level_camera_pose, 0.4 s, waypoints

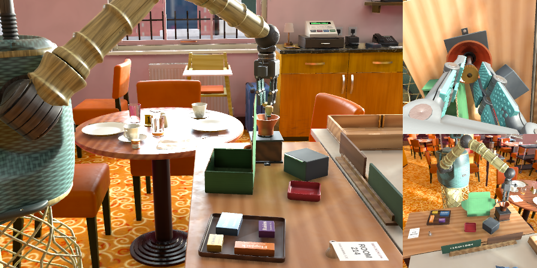R 233 379 1686, 2 100 0, 87 -1 -50, 25. Base. Camera 1408, -1 29 96, 100 2 0
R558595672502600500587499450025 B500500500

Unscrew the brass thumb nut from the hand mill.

R558595672502600501596498472015
